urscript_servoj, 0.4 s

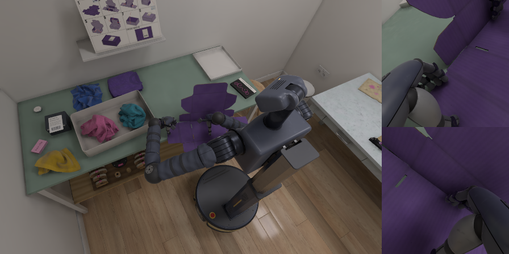R joints 15 -6 -57 109 -20 -113 66, 372 55 828, -14 4 -99, 94 -32 -14, 96, tips 15 -12 123, 21 104 125, 4 106 125, -13 107 122, -28 104 102. L joints 23 62 -39 98 93 -52 -30, 466 275 820, -14 -17 -97, -68 73 -3, 63, tips 12 -10 124, 21 -87 126, 4 -89 126, -12 -88 122, -28 -90 109. Torso joints 703. Base. Camera -191 564 2001, 44 -29 -85, -47 -88 6
servoj([0.2593, -0.1014, -0.9878, 1.9034, -0.3520, -1.9774, 1.1523]) # right
rq_move(0) # right
set_thumb([0.015, -0.012, 0.123]) # right
set_index([0.021, 0.104, 0.125]) # right
set_middle([0.004, 0.106, 0.125]) # right
set_ring([-0.013, 0.107, 0.122]) # right
set_little([-0.028, 0.104, 0.102]) # right
servoj([0.4082, 1.0772, -0.6855, 1.7150, 1.6158, -0.9081, -0.5277]) # left
rq_move(87) # left
set_thumb([0.012, -0.010, 0.124]) # left
set_index([0.021, -0.087, 0.126]) # left
set_middle([0.004, -0.089, 0.126]) # left
set_ring([-0.012, -0.088, 0.122]) # left
set_little([-0.028, -0.090, 0.109]) # left
set_torso([0.703])
set_base([0.000, 0.000, 0.0000])

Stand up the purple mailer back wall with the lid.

servoj([0.2601, -0.1027, -0.9865, 1.9004, -0.3511, -1.9757, 1.1519]) # right
rq_move(1) # right
set_index([0.021, 0.105, 0.125]) # right
servoj([0.3997, 1.0719, -0.6812, 1.7046, 1.6292, -0.9005, -0.5467]) # left
rq_move(76) # left
set_thumb([0.015, -0.006, 0.124]) # left
set_base([0.000, 0.000, 0.0003])
